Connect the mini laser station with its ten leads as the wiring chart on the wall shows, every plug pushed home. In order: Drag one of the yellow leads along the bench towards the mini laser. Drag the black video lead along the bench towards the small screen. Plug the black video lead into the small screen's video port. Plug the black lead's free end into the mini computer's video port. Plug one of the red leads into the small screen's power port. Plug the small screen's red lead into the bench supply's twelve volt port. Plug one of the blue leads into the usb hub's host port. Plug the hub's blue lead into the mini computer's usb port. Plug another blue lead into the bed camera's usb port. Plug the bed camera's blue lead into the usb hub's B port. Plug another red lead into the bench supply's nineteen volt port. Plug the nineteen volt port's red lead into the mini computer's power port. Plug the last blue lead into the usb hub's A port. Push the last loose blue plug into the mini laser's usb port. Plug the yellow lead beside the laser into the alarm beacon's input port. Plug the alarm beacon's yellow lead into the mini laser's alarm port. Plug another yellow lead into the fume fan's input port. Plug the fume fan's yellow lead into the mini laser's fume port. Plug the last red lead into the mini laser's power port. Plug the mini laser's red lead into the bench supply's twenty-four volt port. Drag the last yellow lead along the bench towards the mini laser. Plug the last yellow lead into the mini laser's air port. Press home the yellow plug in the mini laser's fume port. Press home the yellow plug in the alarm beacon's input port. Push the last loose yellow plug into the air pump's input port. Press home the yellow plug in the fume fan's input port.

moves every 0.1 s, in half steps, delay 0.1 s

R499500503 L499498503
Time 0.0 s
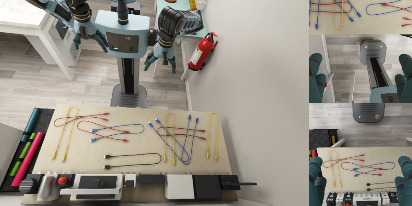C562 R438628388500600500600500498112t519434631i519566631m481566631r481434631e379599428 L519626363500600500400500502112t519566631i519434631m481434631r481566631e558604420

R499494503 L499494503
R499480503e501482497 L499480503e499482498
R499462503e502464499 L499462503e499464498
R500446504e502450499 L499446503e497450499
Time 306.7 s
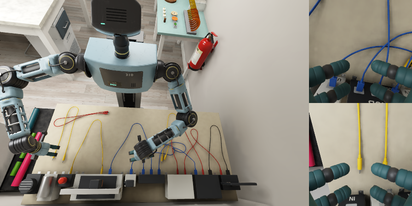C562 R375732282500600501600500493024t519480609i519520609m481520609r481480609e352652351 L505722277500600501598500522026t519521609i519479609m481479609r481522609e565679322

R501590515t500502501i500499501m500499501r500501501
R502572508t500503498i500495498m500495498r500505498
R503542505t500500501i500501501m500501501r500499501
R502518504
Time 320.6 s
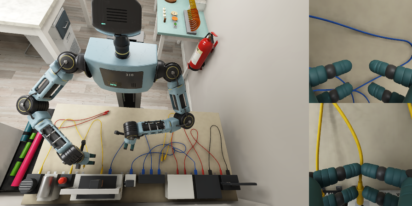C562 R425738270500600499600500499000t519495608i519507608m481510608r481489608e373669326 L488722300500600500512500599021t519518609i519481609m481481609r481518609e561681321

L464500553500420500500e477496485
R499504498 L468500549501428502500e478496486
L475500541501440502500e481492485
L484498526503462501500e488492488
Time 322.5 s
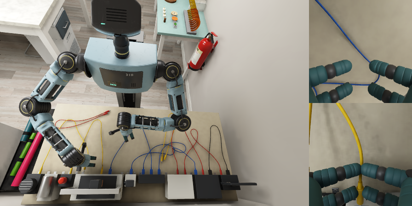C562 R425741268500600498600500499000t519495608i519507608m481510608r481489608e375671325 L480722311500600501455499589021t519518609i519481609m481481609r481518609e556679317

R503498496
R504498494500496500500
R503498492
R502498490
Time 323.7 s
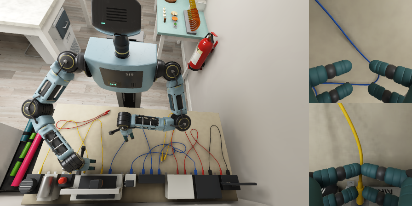C562 R426741264500600499600500502000t519495608i519507608m481509608r481489608e378671322 L480722311500600500455500589021t519518609i519481609m481481609r481518609e556679317

R502498481
R500498478
R500500500
hold
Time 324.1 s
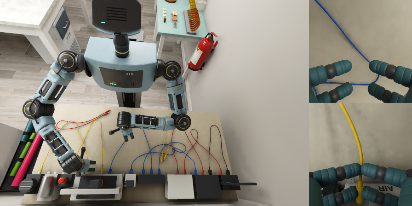C562 R426741262500600498600501502000t519495608i519507608m481509608r481489608e380671322 L480722311500600500455500589021t519518609i519481609m481481609r481518609e556679317

R501500506
hold
hold
hold
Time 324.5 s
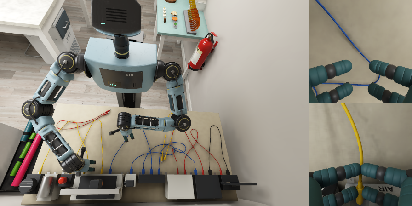C562 R426741263500600498600501502000t519495608i519507608m481509608r481489608e378671322 L480722310500600501455499589021t519518609i519481609m481481609r481518609e556679317

L494502505500480500500
R500498504t500502497i500495495m500496496r500505496 L488504508500458500500
Rt500494500i500504499m500503500r500498500 L480508510500436500500e481506498
R501494506t500488500i500510500m500508501r500493501 L477510511498424501500e477506498
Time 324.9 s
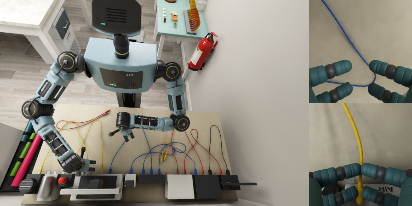C562 R425741263500600498600501502000t519494608i519507608m481510608r481489608e378671322 L479723311500600501442499581021t519518609i519481609m481481609r481518609e554681318

R502472508t500488501i500511501m500509501r500493501 L477508511497426499500e476512501
R499446512r500493501 L479508512498436501500e478520509
R485420525i500504501m500503501r500497501 L488504508500458500500
R470408544503500501500r500499500
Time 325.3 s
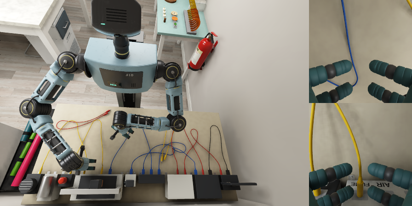C562 R425736264499600498600501502020t519482609i519518609m481518609r481482609e377670323 L475725313500600500413500550021t519518609i519481609m481481609r481518609e550683318

R452422561504500500500t500501500
R442444568506500499500t500501500
R454470551
hold
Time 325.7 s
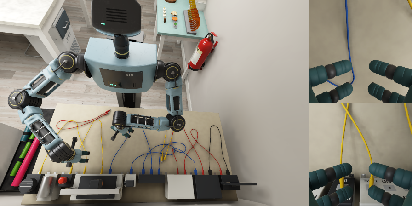C562 R417723274500600499600500502020t519482609i519518609m481518609r481482609e367664329 L475725313500600500411500545021t519518609i519481609m481481609r481518609e550684319

R495496509 L501500502
hold
hold
B499500499
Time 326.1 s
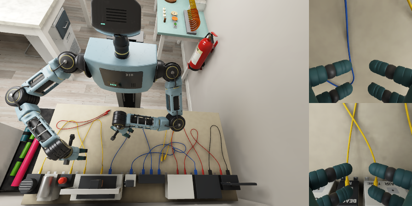C562 R415722276500600501600500502020t519482609i519518609m481518609r481482609e364662332 L475725313500600500411500546021t519518609i519481609m481481609r481518609e549684319

B496499491
B490498478
B483497463
B476496449
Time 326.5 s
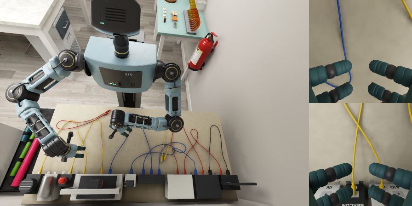C562 R410722281500600501600500498020t519482609i519518609m481518609r481482609e362662337 L471725315500600500413500550021t519518609i519481609m481481609r481518609e547684318

B471495438
B468495432
B467495430
B468495432
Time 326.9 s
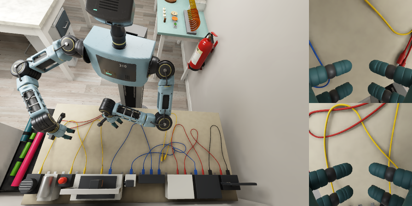C562 R390722309500600501598500479020t519482609i519518609m481518609r481482609e354662370 L456725331500600500424500565021t519518609i519481609m481481609r481518609e532684319

B471495437
B475496446
B481497458
B488498473
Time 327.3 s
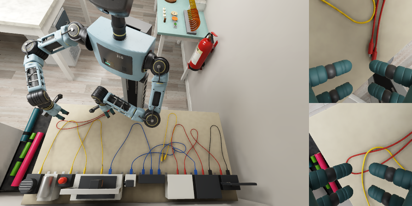C562 R376722337500600500592500462020t519482609i519518609m481518609r481482609e351663406 L445725348500600500437500577021t519518609i519481609m481481609r481518609e517684322

B495499488
hold
hold
hold
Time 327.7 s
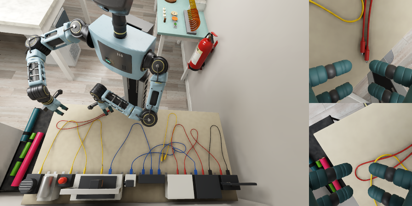C562 R374722342500600501591500459020t519482609i519518609m481518609r481482609e352663415 L443725350500600500439500580021t519518609i519481609m481481609r481518609e514684323

hold
hold
hold
hold
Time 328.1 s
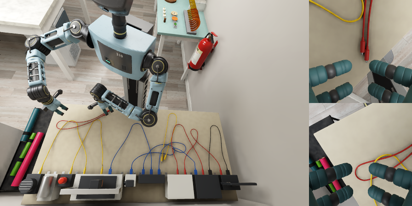C562 R374722343500600501591500459020t519482609i519518609m481518609r481482609e352662415 L443725351500600500439500580021t519518609i519481609m481481609r481518609e513684323

hold
L512526516505502496500t500499499i500502499m500502499r500499499
L521556534508502489500t500496498i500505498m500505498r500495498
L529590546511502486500t500498499i500502499m500502499r500498499
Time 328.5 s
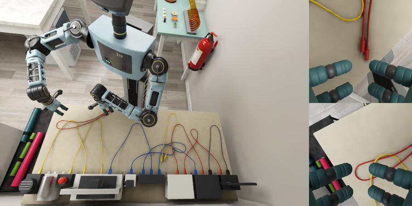C562 R374722342500600501591500459020t519482609i519518609m481518609r481482609e352662415 L444727352502600502440500580020t519518609i519482609m481482609r481518608e514684324

L529606546511502486500t500497499i500505498m500505498r500495498
L523602533508502489500t500501501i500499501m500499501r500501501
L514582520e504516518
L506550508r500503502
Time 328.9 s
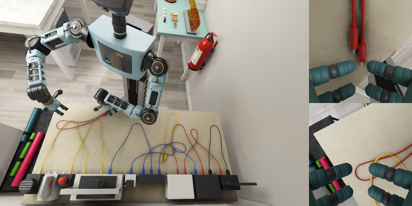C562 R374722342500600501591500459020t519482609i519518609m481518609r481482609e352662415 L448745359510599507441500581014t519516608i519485608m481485608r481515607e515690329

hold
Li500499501r500501501
Lt500501501
hold
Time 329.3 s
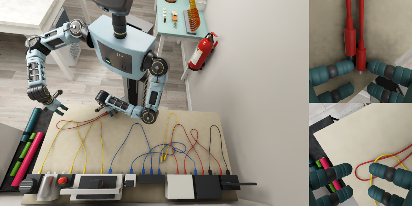C562 R374722342500600501591500459020t519482609i519518609m481518609r481482609e352662415 L448749359510599507441500581016t519516608i519484608m481484609r481517609e515691330

Lt500496501i500504501m500504500r500495500
hold
Lt500496501i500504501m500505501r500495500
L504502498t500495501i500504501m500505501r500495500
Lt500500501i500500501m500505500r500495500
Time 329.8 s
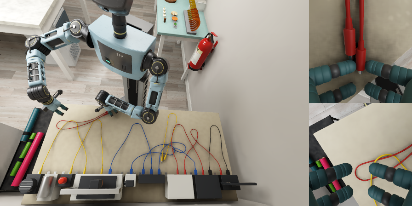C562 R374722342500600501591500459020t519482609i519518609m481518609r481482609e352662415 L448749360510599507441500581010t519513609i519487609m481487609r481513609e515691330

Lt500501500m500505500r500495500
Li500499500m500505500r500495500
Lt500499500i500501500m500501500r500499500
L502500499t500497499i500503499m500502498r500498498
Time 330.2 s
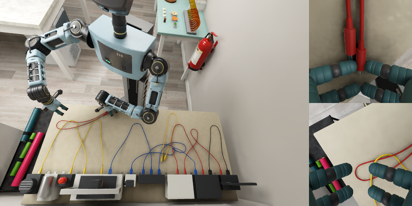C562 R374722342500600501591500459020t519482609i519518609m481518609r481482609e352662415 L449749359510599507441500581008t518512609i519488608m481492609r481508609e515691330

Lt500495498i500506497m500504495r500496495
Lt500495497i500508495m500506494r500494494
hold
L503500501r500495497
Lt500495497i500507496m500505497
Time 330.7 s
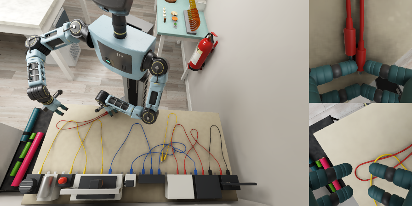C562 R374722342500600501591500459020t519482609i519518609m481518609r481482609e352662415 L448749359510599508441500581006t518511608i519489608m481494607r481506607e515691330

hold
hold
L503484501500510500500
L504466498500520500500
L511448486500530500500
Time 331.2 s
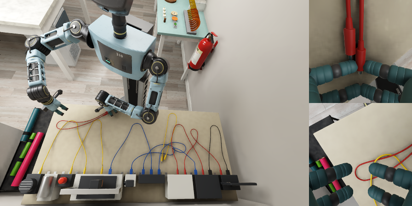C562 R374722342500600501591500459020t519482609i519518609m481518609r481482609e352662415 L449748359510599507443500582006t519510608i519489608m481494607r481506607e515690329

L518444469500538500500
L529454446500544500500
L537470431500548500500
L543486419500548500500
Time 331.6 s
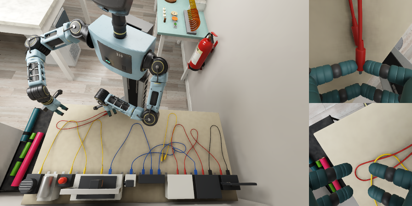C562 R374722342500600501591500459020t519482609i519518609m481518609r481482609e352662415 L451740354511599505461500592006t519510608i519489608m481494607r481506607e517686325

L544494416499548498500
L546498415499548498500e549454467
L546500415499550498500
L544504416500550500500
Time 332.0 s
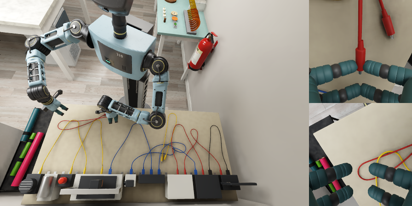C562 R374722342500600501591500459020t519482609i519518609m481518609r481482609e352662415 L458738340512599501489500599006t519510608i519489608m481494607r481506607e525679319

L543512419500548500500
L538528432500546500500
L530542448497542499500
L519550471497536499500
